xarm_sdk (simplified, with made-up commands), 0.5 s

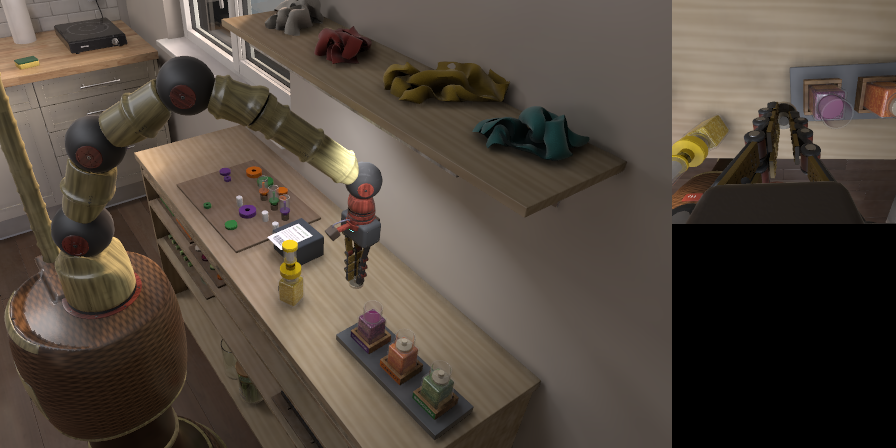R 558 -334 184, 0 1 -100, -1 -100 -1, 12. Base. Camera -130 -1107 1112, 50 63 -60, 79 -61 2
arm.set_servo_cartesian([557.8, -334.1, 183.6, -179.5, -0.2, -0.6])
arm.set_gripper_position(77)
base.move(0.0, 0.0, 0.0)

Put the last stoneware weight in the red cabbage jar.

arm.set_servo_cartesian([549.8, -407.4, 183.6, -179.9, -0.1, -0.6])
arm.set_gripper_position(50)
base.move(0.1, 0.0, 0.0)
